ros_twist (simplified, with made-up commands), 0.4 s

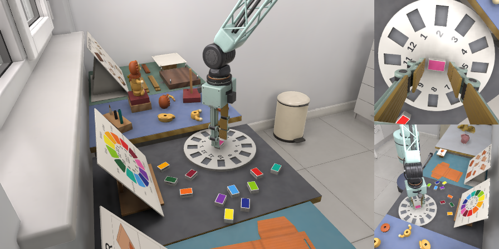R 479 -740 58, -1 0 -100, -79 -61 0, 55. Base. Camera 854 113 664, -24 -83 -50, -95 30 -6

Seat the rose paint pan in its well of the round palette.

twist: {linear: {x: 0.000, y: 0.000, z: -0.014}, angular: {x: 0.00, y: 0.00, z: 0.00}}
gripper: {position: 0.055}
cmd_vel: {linear: {x: 0.000, y: 0.000}, angular: {z: 0.000}}
